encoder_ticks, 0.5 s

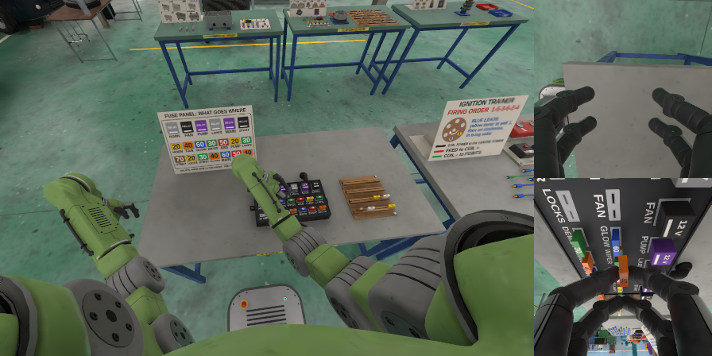R joints -28 8 28 67 76 159 126, 488 -125 118, 0 -58 -82, 100 0 0, 2, tips 18 -8 146, 18 10 145, -18 4 146, -18 -6 146. L joints 38 -13 69 49 132 132 -86, 416 463 130, 0 0 -100, 100 1 0, 60, tips 19 38 147, 18 -38 147, -18 -37 147, -18 38 146. Torso joints 833. Base. Head -7 56. Camera 104 -7 817, 55 -7 -83, -12 -99 0
1728,2144,2365,2813,2907,3856,3481,2,18,-8,146,18,10,145,-18,4,146,-18,-6,146,2485,1899,2831,2606,3546,3549,1065,60,19,38,147,18,-38,147,-18,-37,147,-18,38,146,833,0,0,2048,1969,2685

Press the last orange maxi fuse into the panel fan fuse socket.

1679,2212,2262,2802,2965,3823,3586,0,18,16,131,18,-24,125,-18,-31,121,-18,27,122,2485,1897,2832,2607,3546,3550,1065,60,19,38,147,18,-38,146,-18,-37,147,-18,38,147,833,0,0,2048,1969,2684
